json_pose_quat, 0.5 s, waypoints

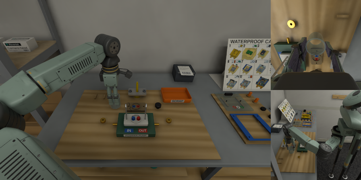R 694 98 949, 0 0 -100, 100 0 0, 51. Base. Head 0 39. Camera 242 0 1357, 78 0 -63, 0 -100 0
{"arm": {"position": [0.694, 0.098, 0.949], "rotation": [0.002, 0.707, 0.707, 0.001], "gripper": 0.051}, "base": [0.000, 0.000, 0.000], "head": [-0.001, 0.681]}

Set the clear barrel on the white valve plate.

{"arm": {"position": [0.644, 0.010, 0.992], "rotation": [-0.001, 0.708, 0.706, 0.000], "gripper": 0.044}}
